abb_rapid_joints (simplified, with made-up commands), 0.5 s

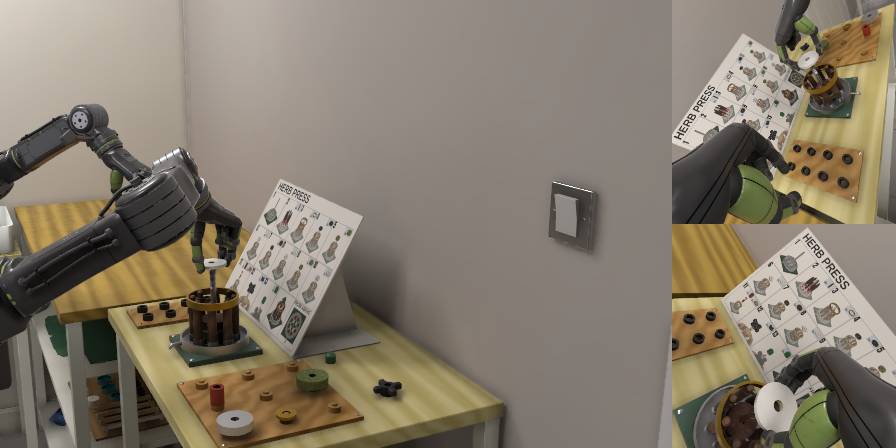R joints 125 31 -103 103 -88 64 -130, 490 -44 168, 0 -1 -100, 91 42 0, 47, tips 16 13 124, 24 75 125, 6 74 125, -10 43 56, -22 42 51. L joints 114 66 -79 104 113 -82 -5, 425 246 214, 0 0 -100, -64 77 0, 12, tips 15 -28 124, 15 -66 126, 7 -43 74, -10 -40 66, -21 -39 60. Torso joints 290. Base. Camera -76 -1425 614, 50 83 -24, 86 -52 0
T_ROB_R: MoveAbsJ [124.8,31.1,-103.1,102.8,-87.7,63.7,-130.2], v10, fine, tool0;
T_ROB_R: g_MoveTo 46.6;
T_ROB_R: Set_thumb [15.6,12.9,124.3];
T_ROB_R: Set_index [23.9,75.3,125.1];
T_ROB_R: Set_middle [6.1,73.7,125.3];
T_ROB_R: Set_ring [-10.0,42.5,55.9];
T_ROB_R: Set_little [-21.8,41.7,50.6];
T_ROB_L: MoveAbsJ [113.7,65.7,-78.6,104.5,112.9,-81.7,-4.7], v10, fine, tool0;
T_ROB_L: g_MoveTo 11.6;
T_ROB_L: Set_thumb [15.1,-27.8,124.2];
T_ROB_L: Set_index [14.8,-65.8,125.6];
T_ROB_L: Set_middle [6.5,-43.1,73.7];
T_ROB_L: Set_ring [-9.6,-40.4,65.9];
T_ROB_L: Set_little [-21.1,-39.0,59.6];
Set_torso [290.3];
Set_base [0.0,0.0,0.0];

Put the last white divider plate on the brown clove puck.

T_ROB_R: MoveAbsJ [123.8,31.8,-103.4,103.7,-88.7,62.6,-129.5], v20, fine, tool0;
T_ROB_R: g_MoveTo 31.6;
T_ROB_R: Set_thumb [17.0,27.0,123.1];
T_ROB_R: Set_index [23.3,69.0,124.1];
T_ROB_R: Set_middle [6.0,67.1,123.8];
T_ROB_R: Set_ring [-10.1,42.8,55.9];
T_ROB_R: Set_little [-21.0,40.8,51.0];
T_ROB_L: g_MoveTo 11.1;
T_ROB_L: Set_thumb [15.0,-28.0,124.2];
T_ROB_L: Set_index [14.6,-65.5,125.6];
T_ROB_L: Set_middle [6.4,-42.8,73.3];
T_ROB_L: Set_ring [-9.6,-40.5,65.7];
T_ROB_L: Set_little [-20.9,-38.9,59.6];
